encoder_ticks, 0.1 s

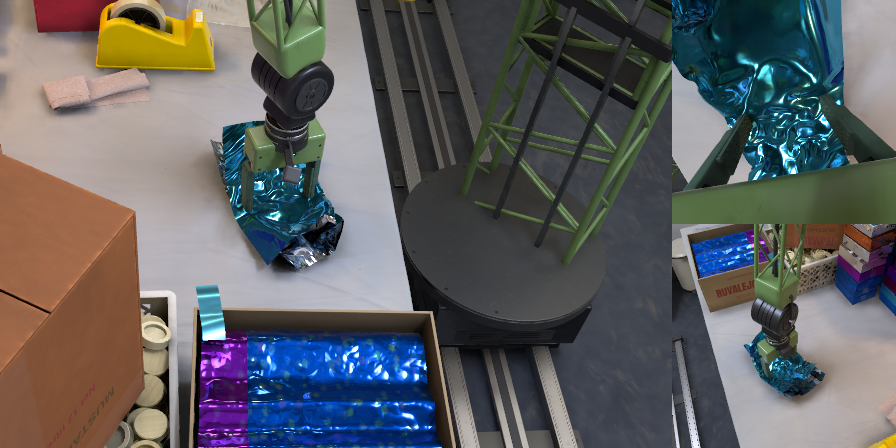R joints 13 74 118 -1 -11 103, 677 -140 766, 1 0 -100, 90 -43 0, 92. Torso joints 937. Base. Camera 1455 486 1821, -56 -37 -74, -65 75 13
2194,2885,3386,2040,1918,3223,92,937,0,0,2048

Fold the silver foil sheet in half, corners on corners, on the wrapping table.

2195,2861,3402,2039,1926,3223,92,938,0,0,2048
